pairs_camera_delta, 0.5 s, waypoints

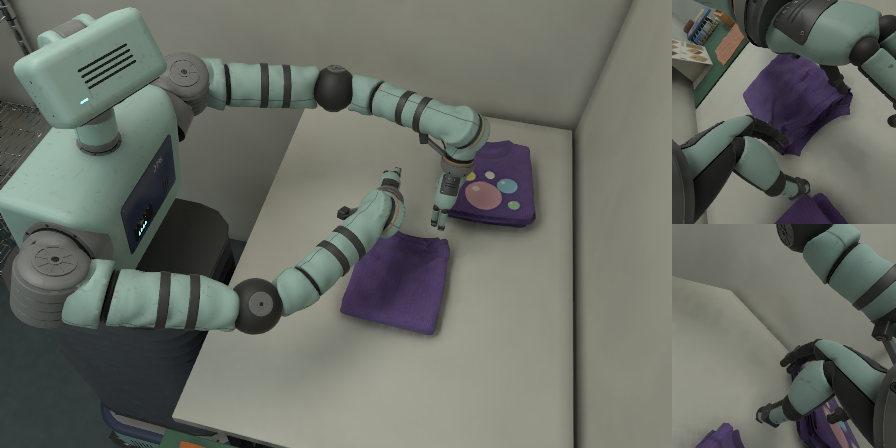R 114 -62 1242, 11 28 95, 26 -93 25, 59, tips 12 3 105, 18 76 105, 3 75 105. L 222 -31 1219, 7 35 93, 24 -91 32, 52, tips 13 -7 105, 18 -72 106, 3 -72 105. Base. Camera 1018, 0 -62 -79

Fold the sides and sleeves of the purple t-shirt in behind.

R: position x=+0 y=+1 z=+0 rotation rx=-0.2 ry=+0.0 rz=+0.0 grip=+1 thumb thumb_x=+0 thumb_y=+1 thumb_z=+0 index index_x=+0 index_y=-1 index_z=+0 middle middle_x=+0 middle_y=-1 middle_z=+0 | L: position x=+0 y=+0 z=+0 grip=-1 thumb thumb_x=+0 thumb_y=+0 thumb_z=+0 index index_x=+0 index_y=+0 index_z=+0 middle middle_x=+0 middle_y=+0 middle_z=+0 | base forward=+0 left=+0 turn_left=-6.8
